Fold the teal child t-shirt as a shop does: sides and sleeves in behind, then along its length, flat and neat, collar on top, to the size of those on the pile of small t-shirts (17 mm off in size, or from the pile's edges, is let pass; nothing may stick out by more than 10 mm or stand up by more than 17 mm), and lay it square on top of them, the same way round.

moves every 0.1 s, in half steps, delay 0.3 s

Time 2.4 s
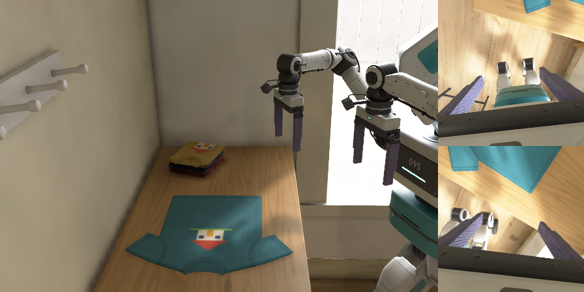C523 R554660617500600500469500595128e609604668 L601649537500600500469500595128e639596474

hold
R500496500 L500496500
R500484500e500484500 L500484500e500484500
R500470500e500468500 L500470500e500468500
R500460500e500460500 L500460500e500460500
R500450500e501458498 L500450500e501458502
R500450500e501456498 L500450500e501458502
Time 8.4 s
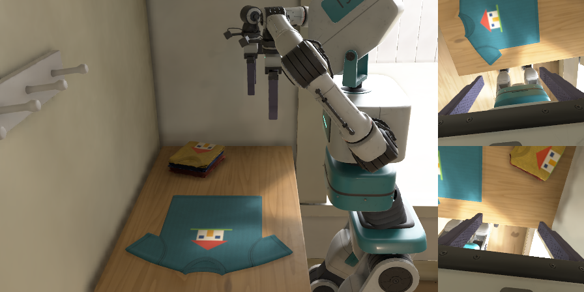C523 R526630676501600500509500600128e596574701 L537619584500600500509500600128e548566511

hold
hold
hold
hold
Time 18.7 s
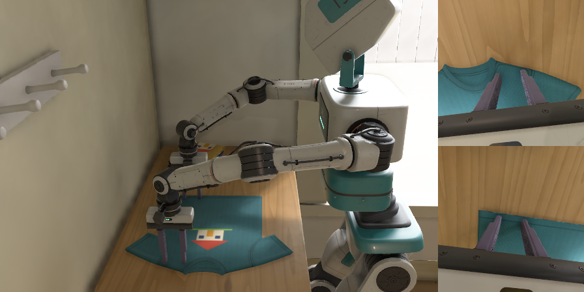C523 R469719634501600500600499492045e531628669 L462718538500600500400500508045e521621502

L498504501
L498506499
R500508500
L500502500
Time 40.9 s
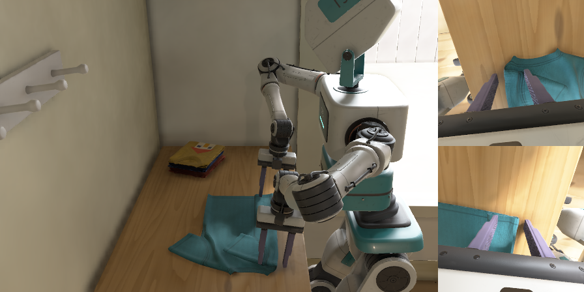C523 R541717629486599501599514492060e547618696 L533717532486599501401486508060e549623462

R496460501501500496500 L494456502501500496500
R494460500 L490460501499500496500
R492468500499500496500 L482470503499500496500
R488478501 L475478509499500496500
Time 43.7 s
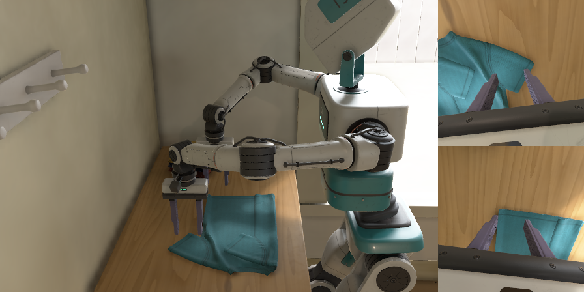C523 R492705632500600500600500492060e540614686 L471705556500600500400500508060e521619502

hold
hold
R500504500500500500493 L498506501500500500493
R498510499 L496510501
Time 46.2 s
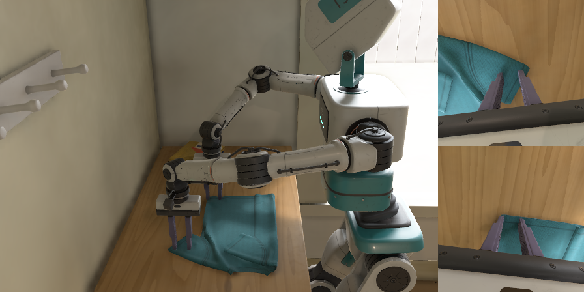C523 R490719632500600500600500492034e537622682 L466719558499600501400499508034e519629510

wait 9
R500508500500500500493 L500508500500500500493
hold
hold
R500510500500500500504 L500508500500500500504
R501508502500500500493 L500508500500500500493
hold
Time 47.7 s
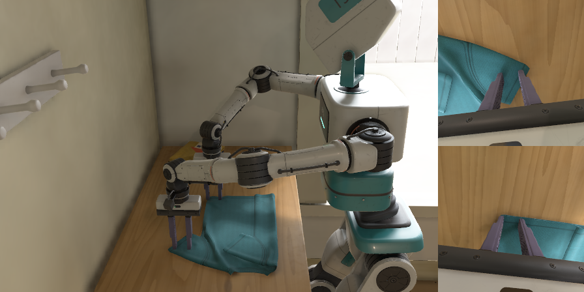C523 R490719632500600500600500492032e537622682 L466719558499600501400499508027e519629510

hold
R500508500500500500504 L500508500499500498504
R500508500500500500493 L500508500499500498493
hold
hold
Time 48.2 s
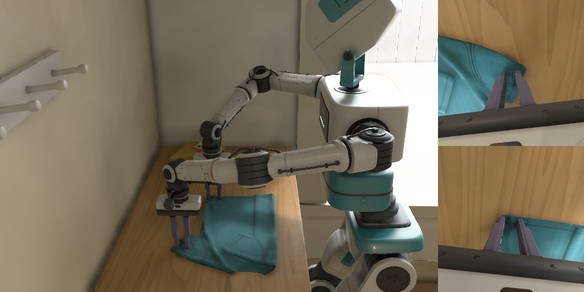C523 R490719632500600500600500492021e537622682 L466719558499600501400499508021e519629510

R501508502500500500504
R501508502500500500504 L501508498500500500495
R500510500500500500504
L501510498500500500497
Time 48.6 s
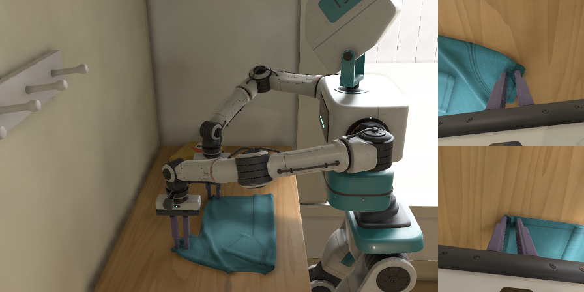C523 R490719632500600500600500492018e537622682 L466719558500600501400500508014e519629510

R501508502
R501508502500500500504 L500508500498500499497
hold
R501510502500500500504 L501510498
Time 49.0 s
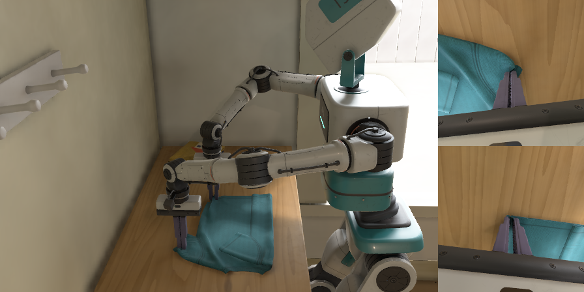C523 R490719632499600500600501491009e537622682 L466719558499600501400499508003e519629510

L501510498500500500504
R500510500499500498504
hold
hold
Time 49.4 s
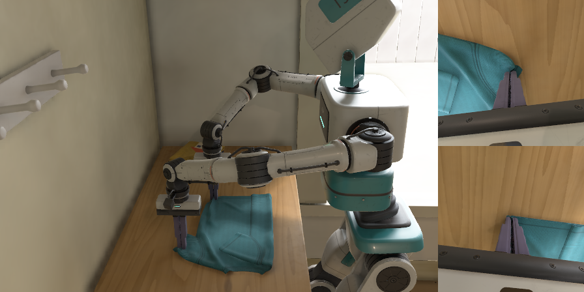C523 R490719632499600500600501491003e537622682 L466719558499600500400499508002e519629510

hold
R501508502
hold
R500510500
hold
L501508498
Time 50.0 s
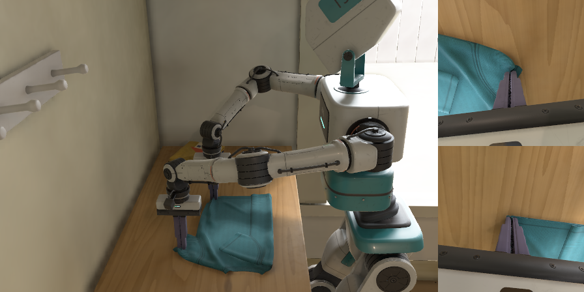C523 R490719632500600499600500491003e537622682 L466719558499600500400499508002e519629510

hold
L500510500
hold
hold
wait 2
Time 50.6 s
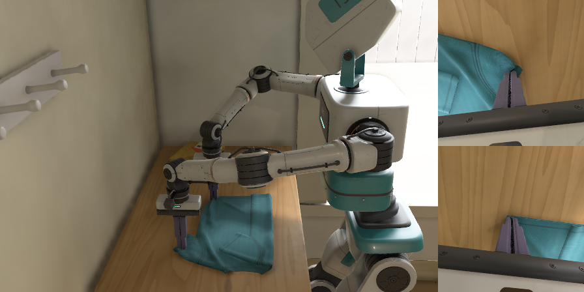C523 R490719632500600500600500491003e537622682 L466719558499600500400499508002e519629510

hold
R501502502501498502500 L501498498
R501494502501498504500 L501484498
R501488502502500508500 L502470499501502502500
R502484499501500510500 L506460500502502506500
R504482501501500512500 L512454499500500508500
R504480501502500514500 L516450498500500508500
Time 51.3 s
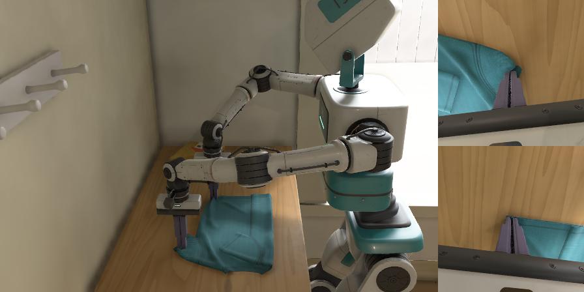C523 R489719632498600500600502492003e538621683 L466718558499600500400499508002e519628509

R506480498502500516500 L522450498500500508500
R508480500502500516500 L528454497502500508500
R510482499502500514500 L534458497502500508500
R510484499500500515500 L539460498500500508500
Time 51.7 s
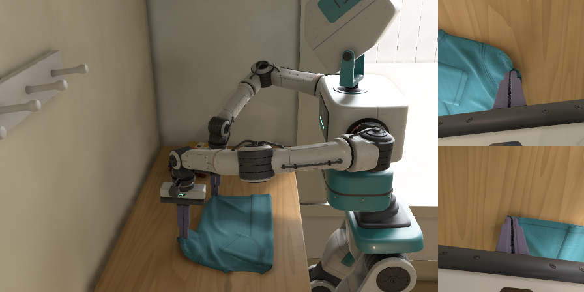C523 R490715632489599501599511492003e540618686 L468708558493600501401493509002e521621503

R512486499500500516500 L541466497500500508500
R514486498502500516500 L545470496500500506500
R514490498502500514500 L548476495500498506500
R515492500502500514500 L548482495500498508500
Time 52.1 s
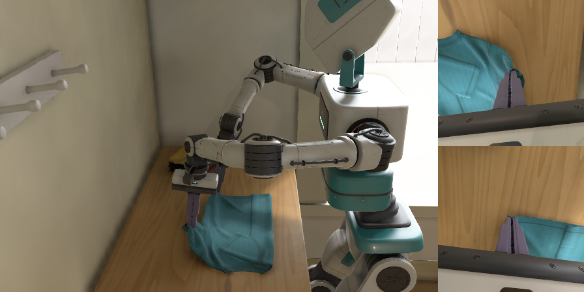C523 R492711632477597502597523492003e543614690 L476698557486599502401486508002e524614495

R515494500502500516500e508494508 L551488497500500508500e518480474
R516496500500500516500e508496508 L553492496500500508500
R516498500502500514500 L553498496502500508500
R516500498502500514500 L553504496502500508500
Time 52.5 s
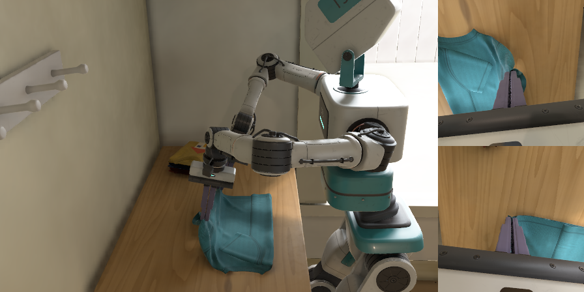C523 R496708632465594503593535493003e545613692 L486692556479598502402479508002e529610488

R514504498502500516500 L551510497500500508500
R515506500502500516500 L548516495500500508500
R515508500500500516500 L546522496500500508500
R514510498500500516500 L545526496500500508500
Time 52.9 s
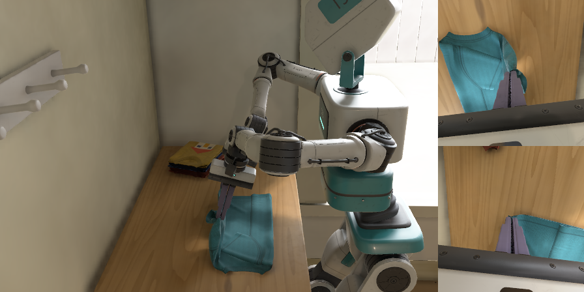C523 R499707632454589504589546493003e547613694 L498692555473596503404473508002e532607483

R512512499502500516500 L541530497500500508500e493508506
R510512499502500514500 L534534497500500508500e490514509
R508514500502500514500 L531540498500500508500
R508516498502500516500e486526487 L526542497500500508500
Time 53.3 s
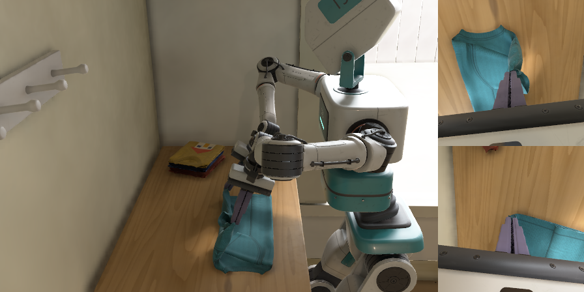C523 R502709631443582505582557493003e546618694 L508696554466594503406466507002e533609481

R506516498500500516500e478508471 L520542499500500508500
R506514498500500515500e470488456 L514540498500500508500
R505514495501500510500e458466430 L510536499502502508500
R499510498502500508500e457450416 L506530500502502506500
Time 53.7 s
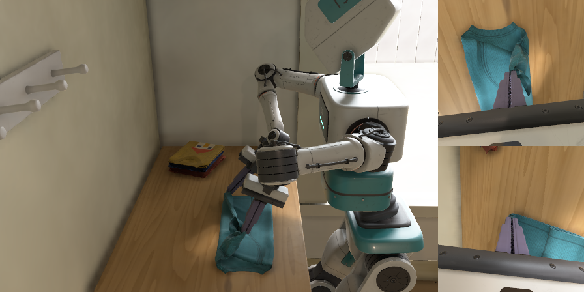C523 R504712631434575506575566494003e544624692 L515705554460591503409460507002e530614483

R497502503e476464442 L502520499
Re492486477 L500512500501500502500
hold
L500502500
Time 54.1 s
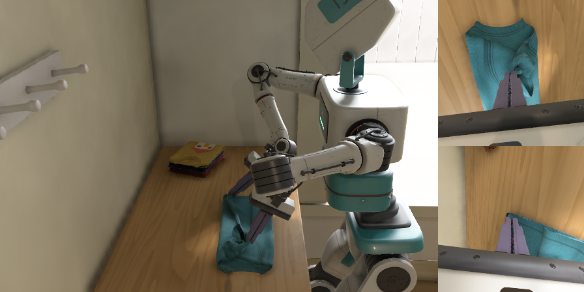C523 R505715631427568506568573495003e536617678 L518713554455589504411455508002e528622486

hold
L500500500
hold
R500500500501500502500
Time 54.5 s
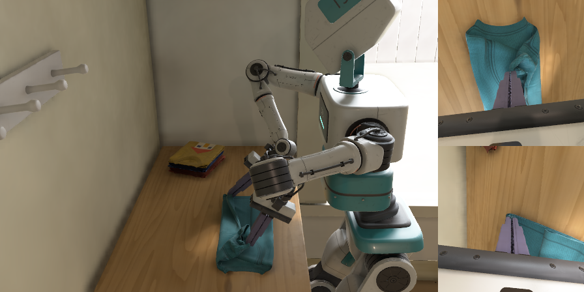C523 R505715631427568506568573495003e535615676 L518714554454589504412454507002e528623486

R500500500501500502519 L500500500498500501528
hold
hold
hold
hold
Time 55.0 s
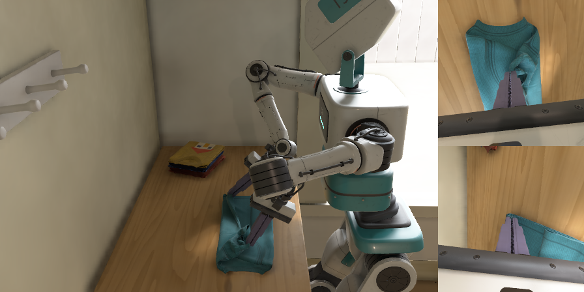C523 R505715631427568506568573495003e535616676 L518714554454589504412454508003e527623486

hold
hold
hold
hold
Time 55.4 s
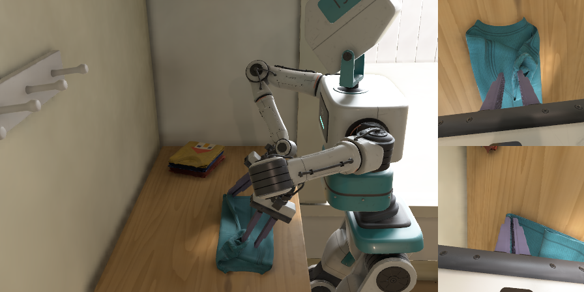C523 R505715631427568506568573495015e535616676 L518714554454589504412454508030e527623487

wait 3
R502500499499500498500 L500498500
R506496500500500494500 L504496499501500498500
R513488501500500492500e512488522 L508492498500498494500
R518482499499500488500e521490538 L512486499500500492500
R520478499499500482500e526482543 L515482500499500490500
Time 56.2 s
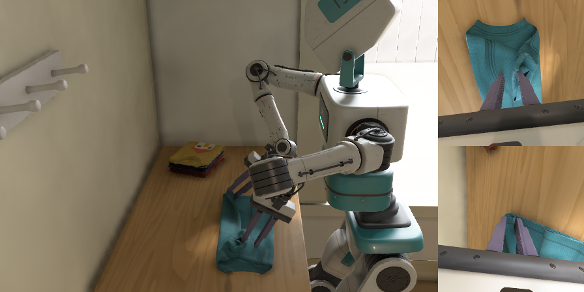C523 R505715631428569506569573495022e535616676 L518714554454589504412454508030e527623487

R518474499498500478500e532476543 L516478500498500486500
R516472498498500476500e534474543 L512476499498500484500
R510470499499500473500e533474539 L506474498498500484500
R506470500499500473500e532478533 L501474498498500486500
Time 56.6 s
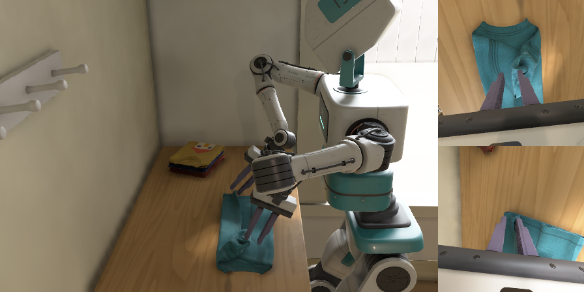C523 R509710631436577506577564495022e539612683 L521711554460592503409460508030e528620485

R504470501498500476500e528480528 L499472496500500485500
R505470503498500476500 L499472496500500484500
R503470505497500474500 L497470495498500484500
R503472503497502474500 L496472493498500486500
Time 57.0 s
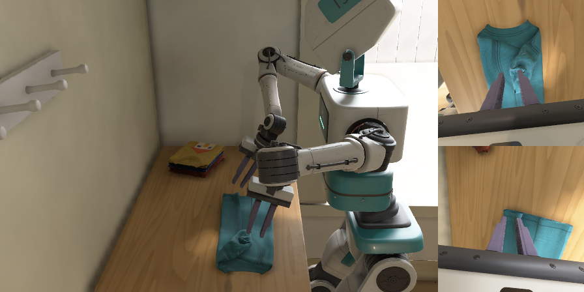C523 R511704631452588505588548494022e546607691 L522705553471596502405471508030e531614483

R501472504500502475500 L494470491498500486500
R503476503500500477500 L494472491498500486500
R503480503499500482500 L494478493499500490500
R501484504498500486500 L495484495500500492500
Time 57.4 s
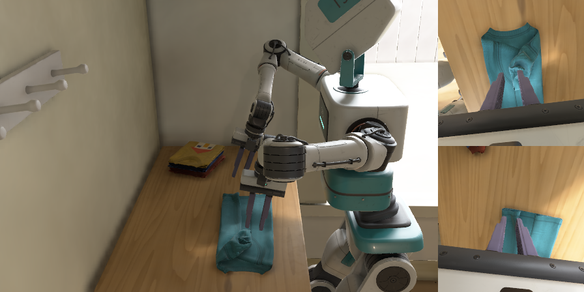C523 R512697631470595503595530492022e551601694 L521698552483599502402483508030e534609479

R501488502499500490500 L495486495
R501494502 L497492497499500496500
R500498500499500498500
hold
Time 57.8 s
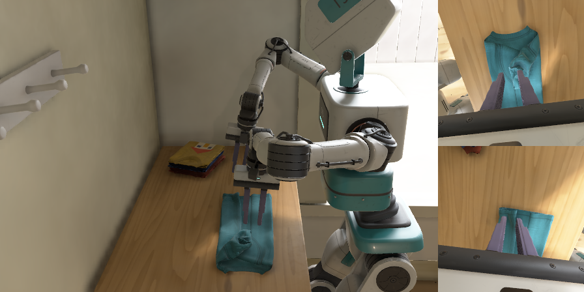C523 R512693632483599502598517492022e552599695 L520693550491600501401491508030e536607478

L500500500
hold
R502500501500498500530 L500500500500498500500
R504502501500494500500 L498500501500494500500
R506502498502490499500 L498500501500488500500
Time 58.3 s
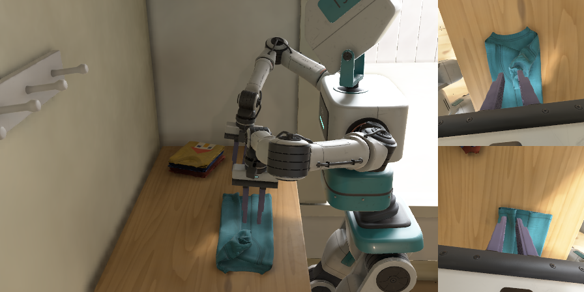C523 R512692632485599502598515492022e552599695 L520693550492600501401492508030e536607477

R508504498502482499500 L497502503500482500500
R512506497501476498500 L497502503502478499500e498494507
R515508496501472498500 L495502503501472498500
R517508495501470498500e502498499 L493502504501468498500
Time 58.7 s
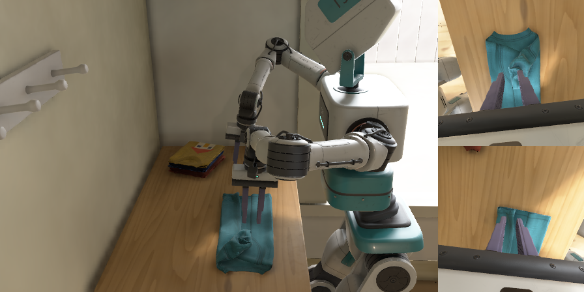C523 R513692632485599502599515499034e553599695 L519693550492600500400492502030e536607478

R517508495503470497500 L495504503502468499500
R517506495503468497500 L495504503502470499500
R517508495501468498500 L494506502499470498500
R517508495501470498500 L495506503499468498500
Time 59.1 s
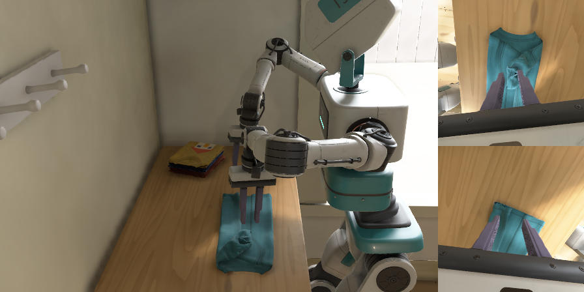C523 R517694631486599500597513520052e553599696 L518693551494600500402494480030e535606479

R517508495503470495500 L495508503501468498500
R517508495503468495500 L495508503502468499500
R517508495501468498500 L495508503502468499500
R517506495501468498500 L495510503501468498500e496498507
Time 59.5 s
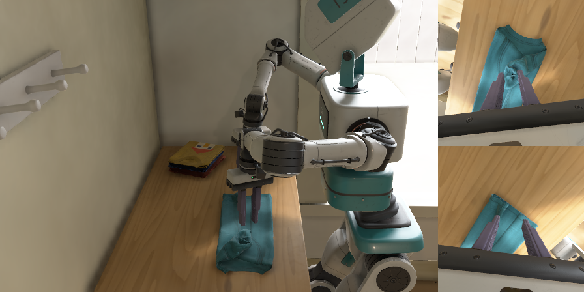C523 R521696630488599498589511543052e553600696 L517695552495600499410495457030e533607481

R517506495501468498500 L496510501501468498500
R517508495501470498500 L494510502500470500500
R517508495503470497500 L495512503502470499500
R515508496503468497500e494496493 L495512503501468498500
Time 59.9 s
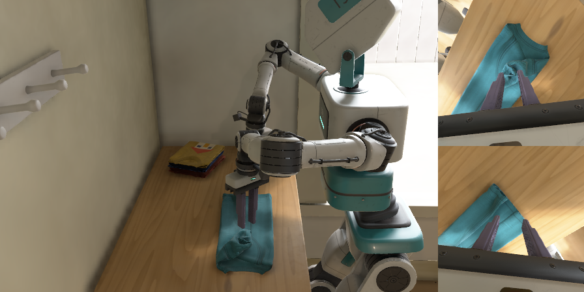C523 R524697629491600498576508565052e553602696 L516697552497600499424497435030e532608482

R515508494501468498500 L494512502501468498500
R517506495501470498500 L497512503501468498500
R517508495503470497500 L497512503500468500500
R517508495503468497500 L497514503500470500500
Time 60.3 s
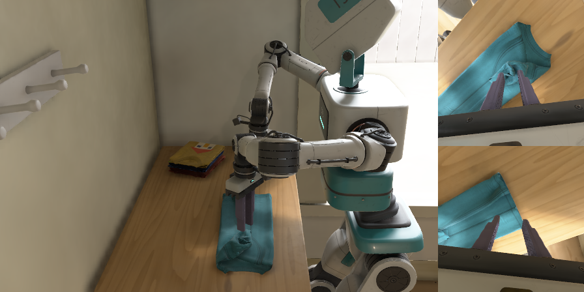C523 R528699628494600498558506581052e552602696 L515699553498600499442498419030e531609484

R517508495501468496500 L495514503501470498500
R517506495501470496500 L495516503502468499500
R515506496501472498500 L497520503500470500500
R514506496502474499500 L498522501500474500500
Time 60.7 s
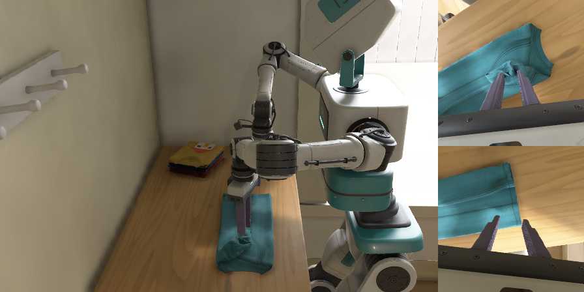C523 R532701627497600498537503593052e551603695 L514702554500600499463499407030e530610485

R512506497501476498500 L496518501500478500500e496502507
R510504497501482498500e495492491 L498516501500482500500
R506502498502488499500e496494493 L498510501500488500500
R504502499 L500506500500494500500
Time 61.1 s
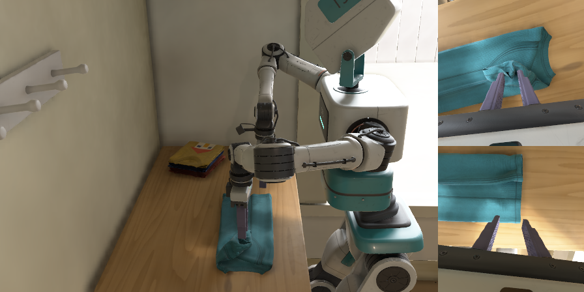C523 R535702626499600499516501599052e550604694 L513707554500600500484500401030e529613486

R504502499500498500500
hold
L500500500
R498500501
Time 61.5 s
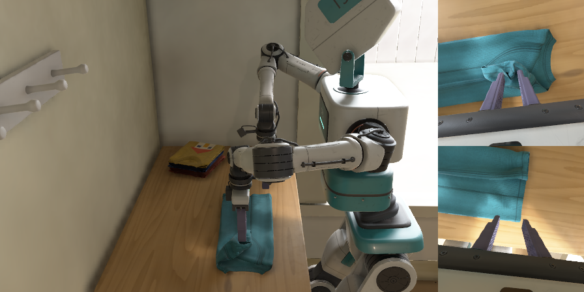C523 R537703625499600500508500600052e549603693 L513709554500600500492500400030e528613487

L500502500
L500506500
L502512499
L502520499
L502524499
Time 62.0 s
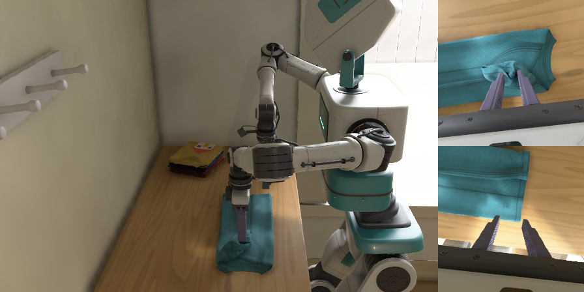C523 R537703625499600500508500600052e549603693 L513709554500600500492500400030e528613487

L502522499
L502518499
L500514500
L500508500
